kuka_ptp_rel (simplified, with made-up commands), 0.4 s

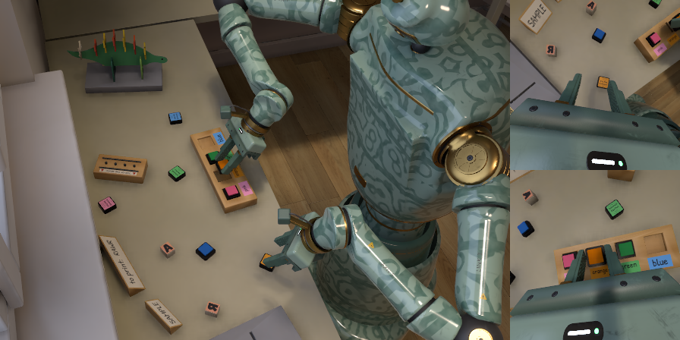R joints 100 41 -117 135 60 -93 -47, 460 -149 71, 57 3 -82, 4 -100 0, 34. L joints 58 59 -59 137 77 -80 -132, 449 154 119, 41 -40 -82, -72 -70 -1, 49. Torso joints 231. Base. Camera 777 718 1147, -27 -58 -76, -93 35 6

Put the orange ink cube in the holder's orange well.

R: PTP_REL {A1 -3.00, A2 -0.77, A3 -1.01, A4 -2.80, A5 -4.25, A6 2.17, A7 -0.94}
R: GRIP(31.5)
